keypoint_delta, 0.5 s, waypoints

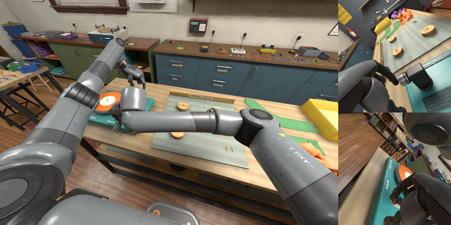R -204 399 334, 0 98 18, -86 -10 50, 21, tips 17 21 123, 26 72 125, 6 44 75, -13 40 66. L -189 399 609, 4 100 -1, -100 4 9, 30, tips 17 -15 123, 26 -78 125, 6 -44 74, -13 -40 66. Base. Camera 514, 0 72 70, 100 0 0

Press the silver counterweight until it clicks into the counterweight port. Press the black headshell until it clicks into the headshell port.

R499503502501501499501501499t500500500i500499500m500500500r500500499 L500502501505500499496501500t500500500i500500500m500500500r500500499 B500500500
